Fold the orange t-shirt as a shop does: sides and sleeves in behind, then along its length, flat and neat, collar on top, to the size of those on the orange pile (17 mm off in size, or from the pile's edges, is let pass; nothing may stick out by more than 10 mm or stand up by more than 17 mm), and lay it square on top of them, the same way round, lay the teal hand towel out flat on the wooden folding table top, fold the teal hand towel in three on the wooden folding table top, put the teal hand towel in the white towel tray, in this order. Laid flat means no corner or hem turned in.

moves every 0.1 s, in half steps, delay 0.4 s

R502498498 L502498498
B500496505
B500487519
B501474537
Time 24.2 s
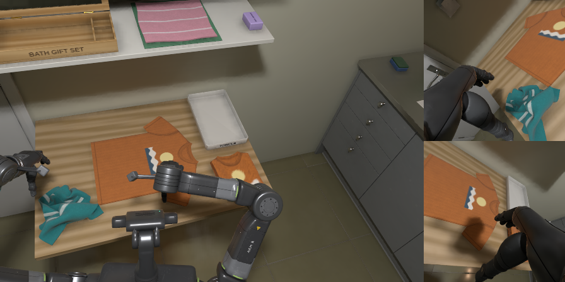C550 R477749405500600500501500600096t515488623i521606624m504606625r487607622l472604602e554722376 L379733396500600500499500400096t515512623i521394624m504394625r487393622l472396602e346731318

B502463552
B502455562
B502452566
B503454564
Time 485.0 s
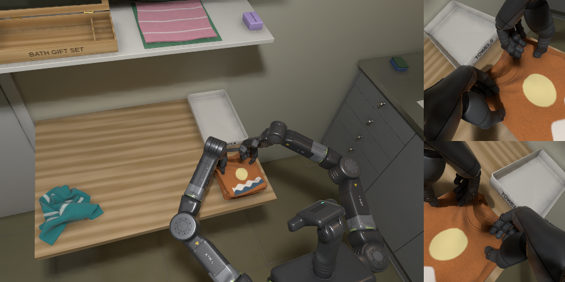C550 R560792467500596471437522574021t516531623i521568624m504567624r488566621l473568609e648758435 L533792455517596476492478403031t515476624i521430625m504430625r487430622l472428609e496768374

R502498502r500498500 L501500504i500499501
R504498501t500499500l500499500 L501500506
R504498501m500499500r500499500l500499500 L499498506
R503498503 L499498506i501499500m501497501
R503500505t500499500 L499500506
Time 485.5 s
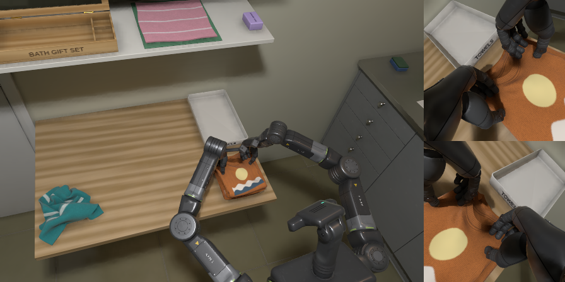C550 R560792467500596471437522574022t516530624i521567625m504567625r488563621l473565609e648758435 L533792455517596477492478403031t515476624i520430625m504430625r487430622l472428609e496768374

R503500503 L500500508
R503498503500498500500 L502500508
R503498503 L502498508
R503498503 L500498508
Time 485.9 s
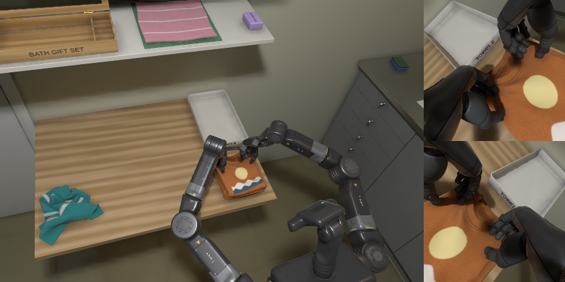C550 R560792468500596471437523574022t515529624i521567625m504565625r488562621l472564609e648758435 L532792457517596476492477403031t515476624i521430626m504430626r487430622l472428609e497768375

R503498503 L500498508m499497500
R503498503 L499498506i500499499m499498500
R503498503 L499500506
R503498503 L501500506
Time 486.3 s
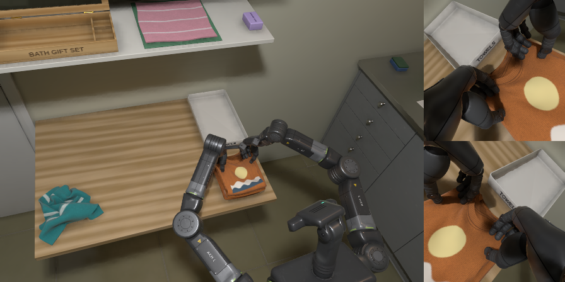C550 R561792469500596471436523574022t515529624i521567625m504565625r488562621l472564609e647758435 L532792459517596476492477403031t515476624i521430626m505430626r487430622l472428609e499768376

L501498504i499499500
L500498502
R502500500 Lm500499501
Li500499501
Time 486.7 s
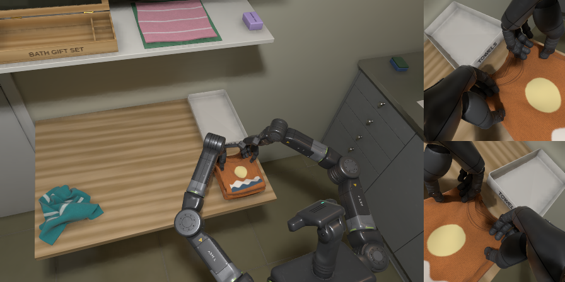C550 R561792470500596471436523574022t515529624i521567625m504565625r488562621l472564609e647758435 L532793460517596476492478403032t515476624i521430625m504429625r487430622l472428609e500767377

hold
Li500500501
Lm500499500
R502498498
hold
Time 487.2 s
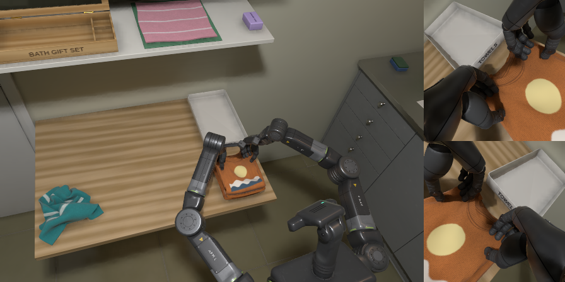C550 R561792471500596471436523574022t515529624i521567625m504565625r488562621l472564609e647759435 L532793461517596476492478403032t515476624i521430625m504429626r487430622l472428609e501767378

Li501499500m500499500
R502496498 L502496500
R502490498 L502492500
R502486498 L502486498i500499500
R502482498 L502480498
R502480498t500495500i500503500m500505500r500509500l500509500 L502478498m500501500
R502478498500502500500 L502478498m500501500
R502484498i500502500 L501484496
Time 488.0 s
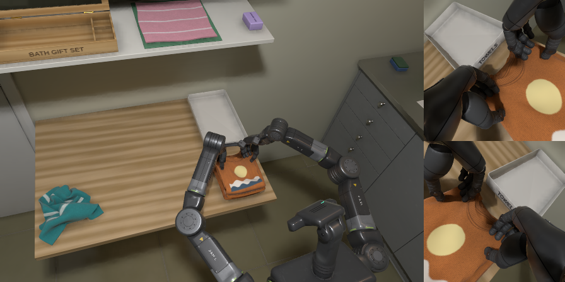C550 R561792471500596471436523574023t515529624i521567625m504565625r488562621l472564609e647758435 L532792461517596476492477403031t515476624i521430626m504429625r487430622l472428609e501767378

Li500501500
hold
hold
R503494497 L497492497502498500500
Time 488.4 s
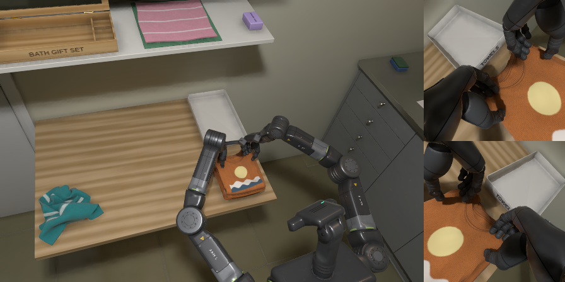C550 R561788471500596471437523574030t515524624i521570625m504569625r488569621l472571609e647757435 L532788461517596477492478403031t515476624i521429626m504430625r487430622l472428609e502765378

R506486499502502502500 L494486493502496502500
R510478498504504501500 L488478490505494503500
R514472497507504503500 L485474487507494503500
R518472496507504503500 L482472483507492503500
R520472496507506503500 L479472480507492503500
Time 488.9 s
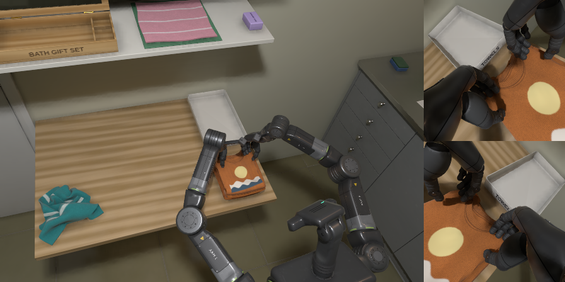C550 R561788471500596471437523574031t515524624i521570625m504570625r488571621l472572609e646756435 L532787461517596477493478403031t515476624i521430626m504430625r487430622l472428609e501765378

R523474495507506503500 L476474476507490505500
R525478493507506503500 L474478473509490504500
R531484491507506505500 L471482469511490502500
R533490491506508511500 L468490466513490495500
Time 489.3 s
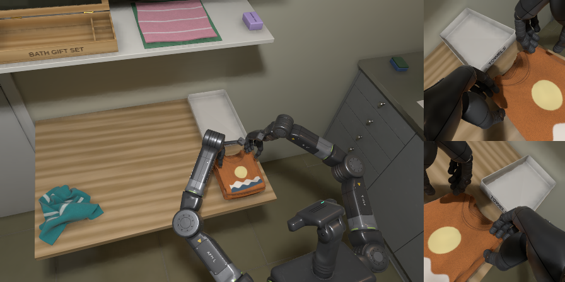C550 R563783471498597474439519577031t515524624i521570625m504570625r488571621l472572609e650754435 L529784459516597481497481402031t515476624i521430626m504430625r487430622l472428609e499763375

R537494490506510517500 L465496462514490491500
R540498487506510519500 L464500459516490488500
R545500482507510521500 L464496455518490488500
R547500480507510523500 L463498451518490488500e454526428
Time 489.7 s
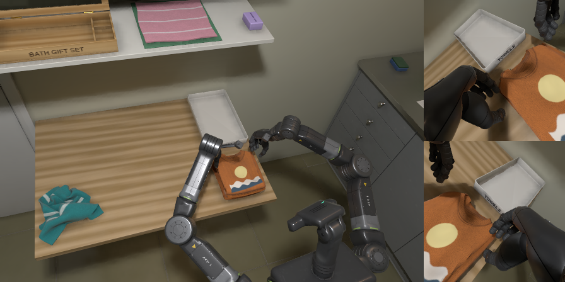C550 R569779470494598480442513580031t515524624i521570625m504570625r488571621l472572609e656752434 L523779454515598489505488401031t515476624i521430626m504430625r487430622l472428609e493763370

R549498479505510523500 L462498449518490488500e457524423
R548498477505510522500 L464498448516490488500
R548500475504508520500 L466500448514490489500
R546500476506508517500 L469500451514492489500
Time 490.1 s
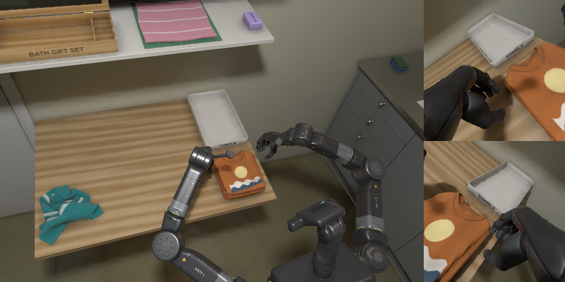C550 R575779468482597484446504584031t515524624i521570625m504570625r488571621l472572609e670755434 L517779448522598500510497401031t515476624i521430626m504430625r487430622l472428609e483768358

R542498479505506515500 L472498455512494489500
R537500482503506514500 L473498459510494492500
R526500486502504510500 L482498471507496494500
L493500485
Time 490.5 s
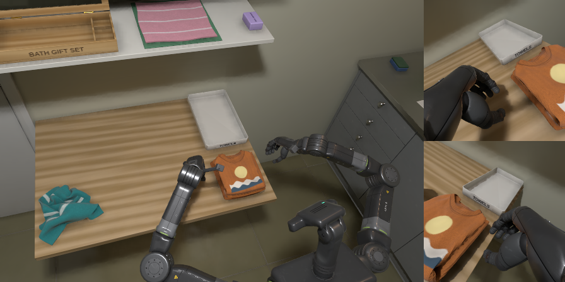C550 R583779464467594490452493587031t515524624i521570625m504570625r488571621l472572609e685760431 L510779438529595513517508402031t515476624i521430626m504430625r487430622l472428609e476773343

R503498497
hold
hold
R494496501500500498500t500499500i500501500m500501500r500501500l500501500 L509496504498500502500
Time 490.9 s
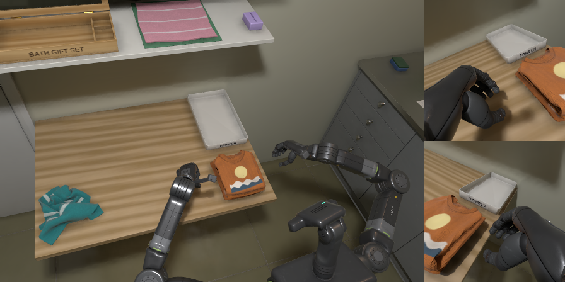C550 R590779461458590494457486589031t515524624i521570625m504570625r488571621l472572609e695763427 L505779431533592521522514403031t515476624i521430626m504430625r487430622l472428609e472776331

R485494505499498494500m500502500l500502500 L517494511499502504500t500501500i500499500m500499500r500499500l500499500
R475494509500496492500i500501500r500501500 L523494520497504507500
R472494510502496491500t500498501i500501500r500501500 L525494521497506507500t500501500i500498500r500499500
R470492511502494491500i500501500 L530492524497506507500m500499500l500499500
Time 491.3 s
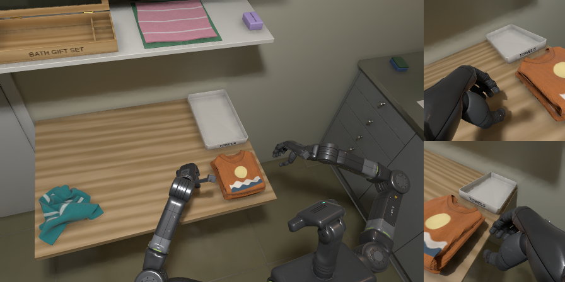C550 R590779461458590494457486589031t515524624i521570625m504570625r488571621l472572609e696764426 L505779431534592521522514403031t515476624i521430626m504430625r487430622l472428609e472776331

R470492511502494491500i500501500m500501500r500501500l500501500 L532492524498506509500t500502500m500499500r500498500l500498500
R468494511502494489500i500501500r500501500 L532494526496506509500m500499500
R466496512501494487500t500499500i500501500m500501500r500502500l500501500 L533494528496506509500i500499500m500498500
R464496512501494487500i500501500m500501500r500501500l500501500 L535496529496506509500l500499500e518482545
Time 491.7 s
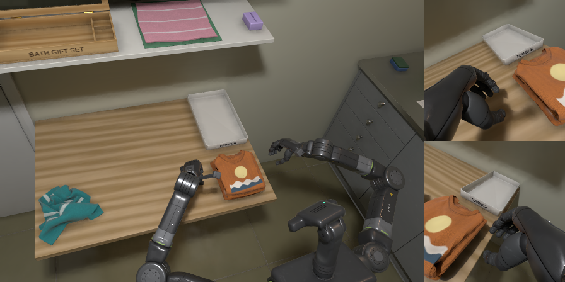C550 R586779463463593493454488588035t515522624i521571625m504572625r488572621l472574609e690762429 L509779434531593518519513403033t515477624i521429626m504429625r487429622l472427609e473775336

R466496512501494487500t500499500i500501500m500501500r500501500l500501500e449480511 L535496529496508511500t500502500i500498500r500499500l500498500
R465496510502494489500i500501500m500501500l500501500 L535496529496508511500m500499500
R465494508502494489500t500499500i500501500m500501500r500501500l500501500 L533494528496508511500m500499500r500498500
R466498505504494489500i500501500m500501500l500501500 L533498528496506511500i500499500
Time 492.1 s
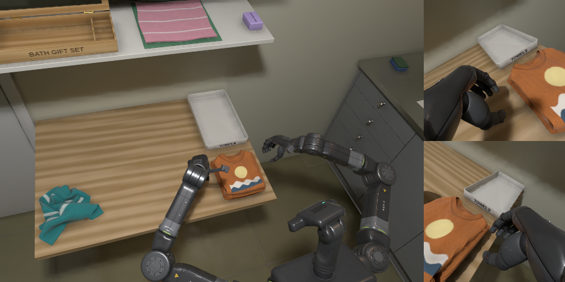C550 R579778465470595492449491586037t515521625i521572625m504573625r488574622l472575609e682759432 L515778440526595515514511402036t515479624i521428626m504427625r487427622l472425609e476773345

R466502505504494489500t500498500i500501500m500501500r500501500l500501500 L531502528498508511500t501501500m500499500l500499500
R468508505504496491500i500501500r500501500 L530508526500508510500
R470514502504496491500i500501500m500501500r500501500l500501500 L528514525500508510500t500501500i500499500m500499500r500499500l500499500
R474520502506496490500r500501500 L527518523500506510500t500501500
